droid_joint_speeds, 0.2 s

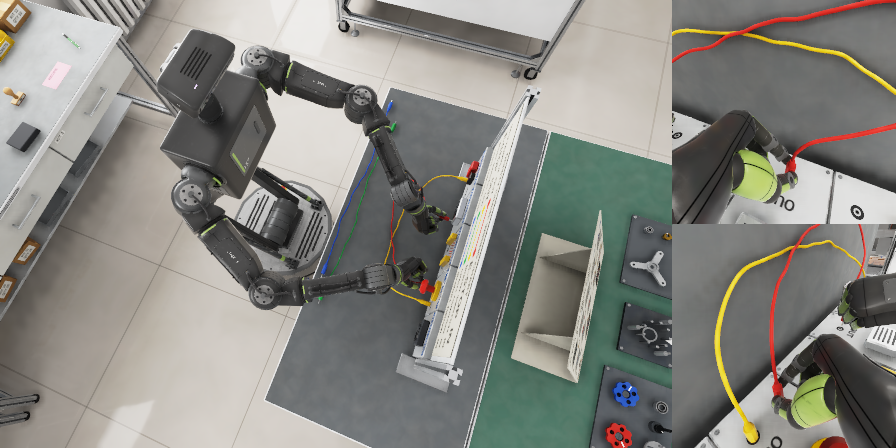R joints 66 30 -63 66 72 -49 -92, 698 -170 78, 76 -16 -62, -9 93 -35, 2, tips 12 35 124, 16 58 126, 6 45 65, -10 42 58, -22 41 53. L joints 82 5 -93 53 58 -61 -71, 692 54 77, 75 46 -47, 10 63 77, 2, tips 13 -34 125, 16 -57 127, 7 -44 64, -10 -42 57, -22 -41 52. Torso joints 439. Base. Camera 605 -412 1290, -17 26 -95, 93 36 -7

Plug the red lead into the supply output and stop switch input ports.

[0.00, 0.00, 0.00, 0.00, 0.00, 0.00, 0.00, 0.99, 0.000, 0.000, 0.000, 0.000, 0.000, 0.000, 0.000, 0.000, 0.000, 0.000, 0.000, 0.000, 0.000, 0.000, 0.000, 0.00, 0.01, 0.00, 0.02, -0.01, 0.00, 0.01, 1.00, 0.000, 0.000, 0.000, 0.000, 0.000, 0.000, 0.000, 0.000, 0.005, 0.000, 0.000, 0.000, 0.000, 0.000, 0.000, 0.000, 0.000, 0.000, 0.00]
